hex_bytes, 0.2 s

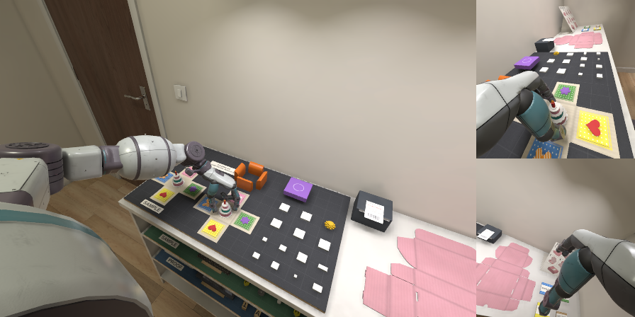R 695 189 65, 0 100 0, 63 0 77, 119, tips 21 -14 152, 30 130 154, 6 130 155. L -52 682 579, 4 93 -37, -99 1 -10, 38, tips 21 -17 153, 21 -97 155, 9 -54 93. Base. Head 39 37. Camera 723, 0 60 80, 100 0 0

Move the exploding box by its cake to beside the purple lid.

8008008008008008000008008008008008008008008008007FC801810800800800AE0800800800800800800800800800800800800800800
